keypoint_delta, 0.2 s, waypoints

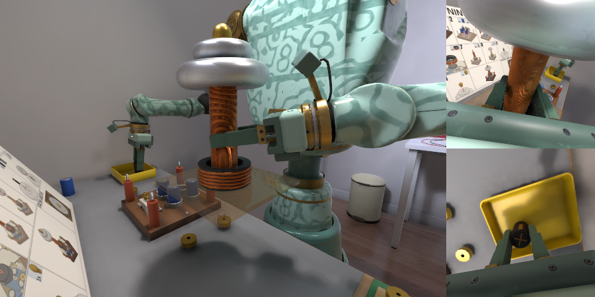R -311 223 702, -11 99 -8, -63 -1 78, 29. L -1 58 324, -94 17 29, 30 1 95, 42. Base. Camera 1046, 0 23 97, 100 2 0

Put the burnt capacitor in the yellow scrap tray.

R499500501513499484491500512 L499497499498502492504502511 B500500500
